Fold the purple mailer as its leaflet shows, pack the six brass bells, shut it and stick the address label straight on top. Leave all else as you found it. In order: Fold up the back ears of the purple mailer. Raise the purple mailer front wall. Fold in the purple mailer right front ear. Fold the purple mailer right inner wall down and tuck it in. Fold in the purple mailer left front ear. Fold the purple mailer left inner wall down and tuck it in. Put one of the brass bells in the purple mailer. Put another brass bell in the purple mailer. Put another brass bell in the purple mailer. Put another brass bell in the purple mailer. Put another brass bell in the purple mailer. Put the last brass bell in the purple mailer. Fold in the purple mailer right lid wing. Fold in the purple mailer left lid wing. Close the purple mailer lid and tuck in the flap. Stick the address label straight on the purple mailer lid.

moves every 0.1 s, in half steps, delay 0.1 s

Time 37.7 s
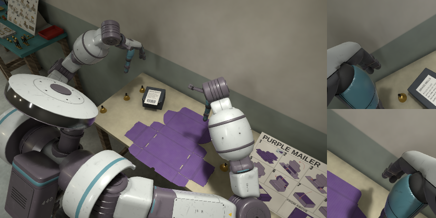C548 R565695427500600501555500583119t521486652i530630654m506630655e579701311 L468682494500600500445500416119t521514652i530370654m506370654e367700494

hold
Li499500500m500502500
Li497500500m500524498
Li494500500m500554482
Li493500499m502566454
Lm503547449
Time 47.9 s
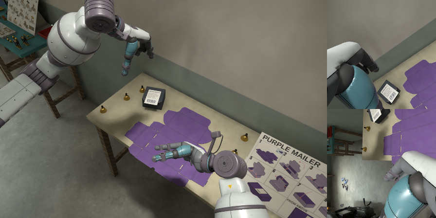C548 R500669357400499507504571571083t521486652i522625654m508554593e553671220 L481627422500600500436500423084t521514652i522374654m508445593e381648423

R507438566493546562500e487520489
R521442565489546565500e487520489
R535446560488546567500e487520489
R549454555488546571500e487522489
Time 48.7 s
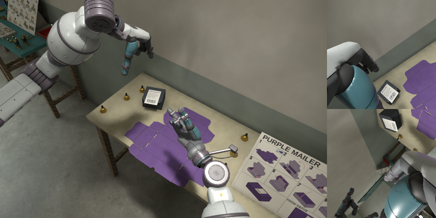C548 R521649382463432563473573563083t521486652i522625654m508554593e548680217 L481627422500600500436500423084t521514652i522374654m508445593e381648423

R593522523480542579500
R597538515480542583500
R598556507479542589500
R598566499479538591500
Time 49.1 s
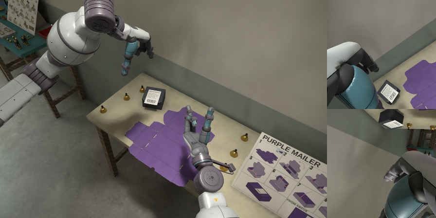C548 R541655386515434574454561564083t521486652i522625654m508554593e546683216 L481627422500600500436500423084t521514652i522374654m508445593e381648423

R588572495479534589500e494510498
R570568494480528581500e496506502
R552558495482520573500e500500504
R540546496485514565500e504494506
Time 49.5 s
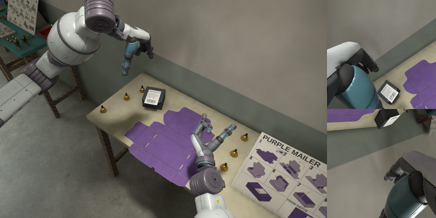C548 R559671385562470572438537569083t521486652i522625654m508554593e544685215 L481627422500600500436500423084t521514652i522374654m508445593e381648423

R528542497487510561500e506492506
R520536497489508559500e508490508
R514530497489508557500e508490508
R506528498489506555500e508490508
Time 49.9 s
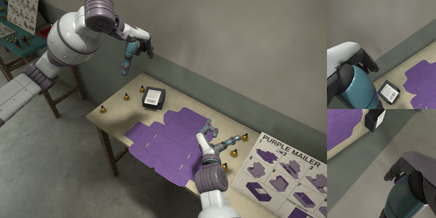C548 R565682384573510568432511572083t521486652i522625654m508554593e545683216 L481627422500600500436500423084t521514652i522374654m508445593e381648423

R498524496489504553500e508490508
R492522496489502551500e508490506
R488520497489500551500e506490506
R484514495491500549500e506490506
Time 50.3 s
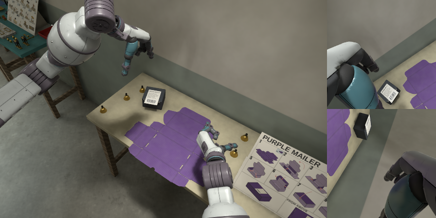C548 R564688383566538565432493573083t521486652i522625654m508554593e547682217 L481627422500600500436500423084t521514652i522374654m508445593e381648423

R478512493490500547500e506490506
R474512493488498547500e506492506
R474502495490498545500e506492508
R472500493490496543500e506492506
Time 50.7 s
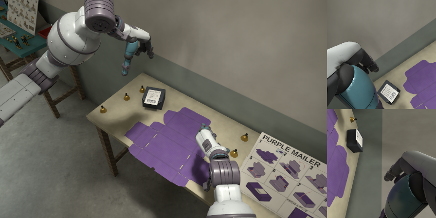C548 R558692381549562561437476574083t521486652i522625654m508554593e548681219 L481627422500600500436500423084t521514652i522374654m508445593e381648423

R472500491490496541500
R472498491490496539500
R471498490490496537500
R473496489490496535500
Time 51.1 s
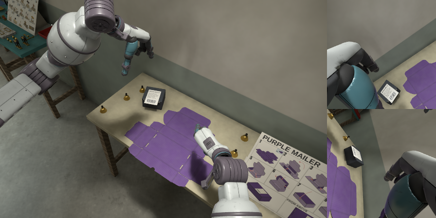C548 R551692379527577557445464575083t521486652i522625654m508554593e549679219 L481627422500600500436500423084t521514652i522374654m508445593e381648423

R475494489490496533500
R475496487490494531500
R477496487490494529500
R479494487489494527500
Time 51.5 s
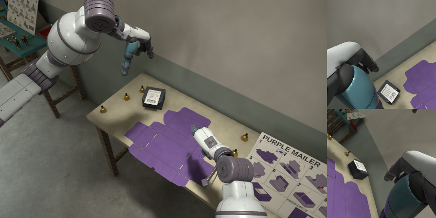C548 R545691376506585552451457576083t521486652i522625654m508554593e549678220 L481627422500600500436500423084t521514652i522374654m508445593e381648423

R481494487491496522500
R483494487491496521500e504492500
R485496489493496518500e504492502
R487494491493496516500
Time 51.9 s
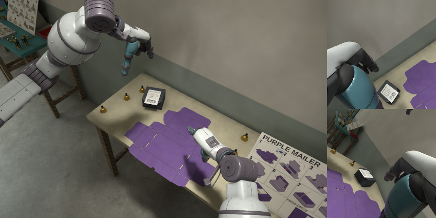C548 R540690373489588546457454578083t521486652i522625654m508554593e550677220 L481627422500600500436500423084t521514652i522374654m508445593e381648423

R489496491493496514500
R492494492495496512500
R494496494497496510500
R494498496498498506500
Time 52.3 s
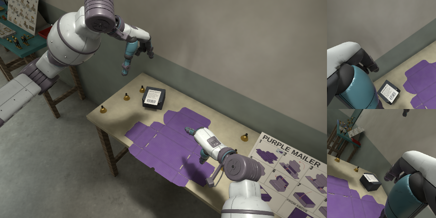C548 R538689372481589542459454578083t521486652i522625654m508554593e550677221 L481627422500600500436500423084t521514652i522374654m508445593e381648423

R496498498498500504500
hold
hold
hold
R521534519t500502501i500497501 L503546510502514494500t500498501i499503501e452524499
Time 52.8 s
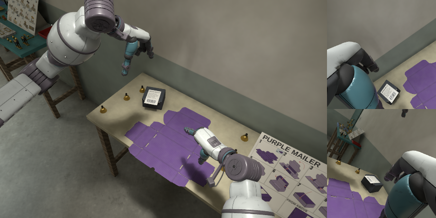C548 R537689371478588541460453579083t521486652i522625654m508554593e550677221 L481627422500600500436500423084t521514652i522374654m508445593e381648423

R540570538502500500500t500506501i500493500 L505592520503530488500t500494501i500507500e413560493
R547592550t500509501i500491500 L504620530503538484500t500491501i500509500
R549586551t500511501i500490499 L506618532503538482500t500489501i500510499
R551582549t500511501i499491500e485528555 L505614528503536482500t500489501i500509500
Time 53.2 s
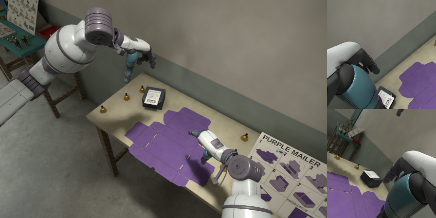C548 R543701377478588542460453578074t521491653i522617655m508554593e547684227 L482642425506600501424505436075t522509653i522383655m508445593e368658421

R550584545500502498500i500490500 L507614524503536484500i500510500
R550586545t500504498i500490500 L507614524503538482500t500496498i500510500
R551586547t500506499i500489500 L505616528503538482500t500494499i500511500
R549586549t500509500i500489500 L506620530503536482500t500492500i500511500
